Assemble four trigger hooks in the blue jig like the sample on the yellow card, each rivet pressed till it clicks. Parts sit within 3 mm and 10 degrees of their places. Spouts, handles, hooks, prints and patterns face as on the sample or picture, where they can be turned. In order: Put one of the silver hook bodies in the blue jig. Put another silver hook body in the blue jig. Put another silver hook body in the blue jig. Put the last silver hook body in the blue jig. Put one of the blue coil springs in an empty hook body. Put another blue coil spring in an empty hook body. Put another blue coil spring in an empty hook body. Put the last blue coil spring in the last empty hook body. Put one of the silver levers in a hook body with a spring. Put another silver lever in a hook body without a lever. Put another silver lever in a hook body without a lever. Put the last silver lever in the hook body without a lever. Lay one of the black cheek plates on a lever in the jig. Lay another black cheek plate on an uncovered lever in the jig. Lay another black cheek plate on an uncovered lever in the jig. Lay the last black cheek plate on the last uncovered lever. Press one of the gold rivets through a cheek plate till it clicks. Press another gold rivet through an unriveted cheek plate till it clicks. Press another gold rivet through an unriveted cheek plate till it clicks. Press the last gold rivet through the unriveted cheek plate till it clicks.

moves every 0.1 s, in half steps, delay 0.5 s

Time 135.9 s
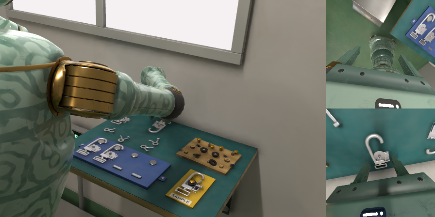C526 R506652541517595527414501550062e509594455 L397613476501600500598499478110e331530493

R498514500
hold
hold
R500498500500500500481
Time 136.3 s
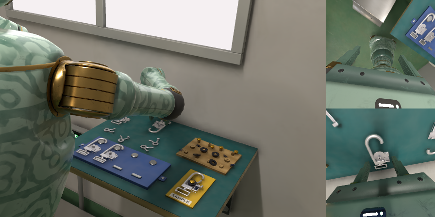C526 R506653541517595527414501550062e509594455 L397613476501600500598499478110e331530493

hold
hold
hold
R500500498
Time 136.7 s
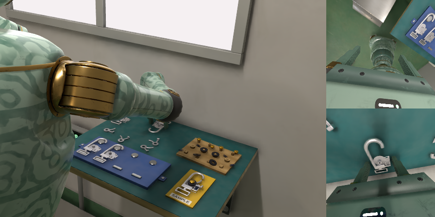C526 R506657541517595527414501550062e507596455 L397613476501600499598499478110e331530493

hold
hold
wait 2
R500486498
R500470498500502500500
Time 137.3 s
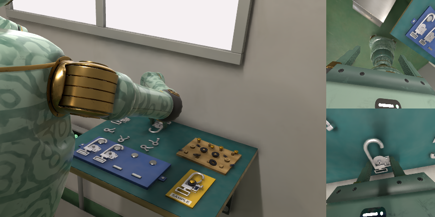C526 R506657541517595527414501550051e507596455 L397613476501600499598499478110e331530493

R497454493500510500500
R491444482500522500500
R484452466500542500500
R483468454500560500500
R479484445500570500500
R480494441498574500500
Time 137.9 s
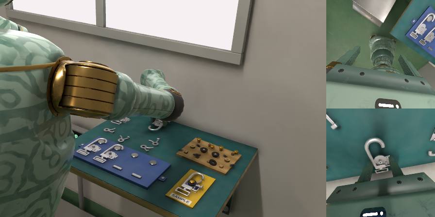C526 R506653541517595527414501552046e508595455 L397613476501600499598499478110e331530493

R478498438498576502500
R476500440498576502500
R478500440498574500500
R478500440500576500500
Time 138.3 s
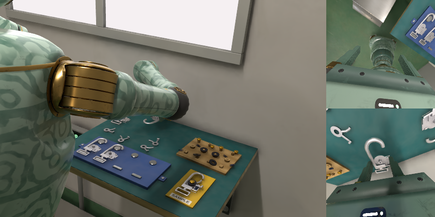C526 R503644533525594521436500577047e512593453 L397613476501600499598499478110e331530493

R478500438500576500500
R478498440498576500500
R478498440498576500500
R478498440498576502500
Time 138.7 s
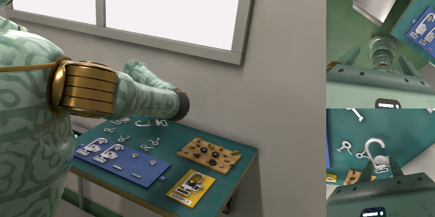C526 R499644521532595505485499599047e512593452 L397613476501600499598499478110e331530493

R478500438500576502500
R478498440500576502500
R476500438498576502500
R476498440498576500500
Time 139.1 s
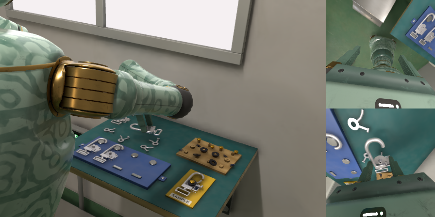C526 R494644508530595489539498592047e514591452 L397613476501600499598499478110e331530493

R478498440498576500500
R478498440500578502500
R478500438500578502500
R478500438500576502500
